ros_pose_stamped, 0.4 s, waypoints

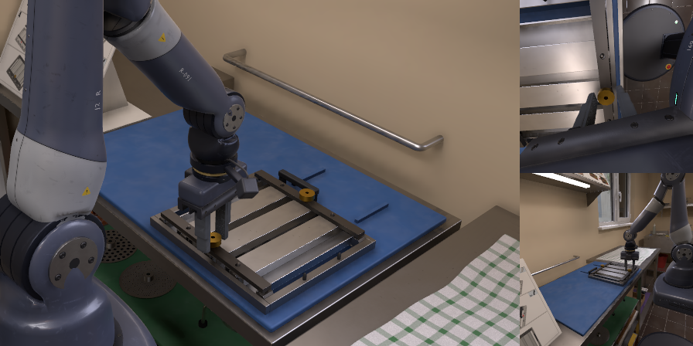R 343 28 65, 0 0 -100, -98 -20 0, 35. Base. Camera -200 -623 694, 60 61 -51, 73 -68 5
pose: {position: {x: 0.3425, y: 0.0284, z: 0.0648}, orientation: {x: 0.776, y: -0.631, z: 0.002, w: 0.000}}
gripper: {position: 0.0348}
base: {forward: 0.0000, left: 0.0000, turn_left: 0.000}

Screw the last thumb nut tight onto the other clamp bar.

pose: {position: {x: 0.3427, y: 0.0283, z: 0.0653}, orientation: {x: 0.979, y: -0.203, z: 0.002, w: 0.004}}
